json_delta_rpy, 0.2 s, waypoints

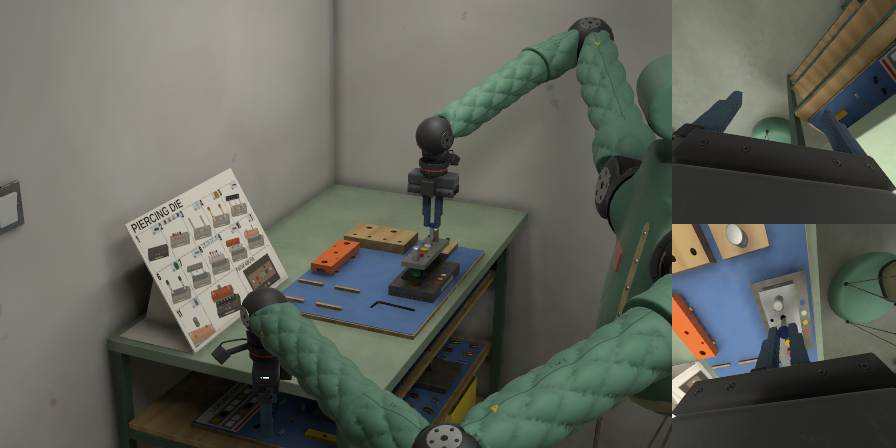R 464 -487 158, 0 0 -100, -91 42 0, 14. L 814 91 -3, 0 0 -100, 0 -100 0, 110. Base. Camera 682 1643 960, 0 -94 -35, -100 0 0

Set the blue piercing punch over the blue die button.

{"right": {"position": {"x": 1.2, "y": -0.7, "z": -2.7}, "rotation": {"roll": 0.1, "pitch": -0.9, "yaw": 0.0}, "grip": 0.00}, "left": {"position": {"x": 0.1, "y": -0.1, "z": -0.1}}}
